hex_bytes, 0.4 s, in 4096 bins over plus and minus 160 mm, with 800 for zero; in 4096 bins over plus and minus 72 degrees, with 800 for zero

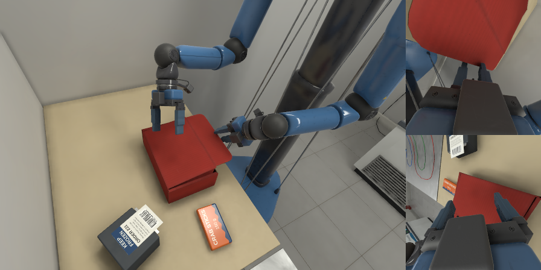R -52 516 479, 8 77 -64, -75 47 47, 94. L 139 594 542, -58 71 40, -58 -71 41, 28. Base. Camera 1559, 9 74 67, 99 -12 0

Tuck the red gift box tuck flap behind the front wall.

8F6896AF48E66BD78300E8026BE93D800800800B39800800800
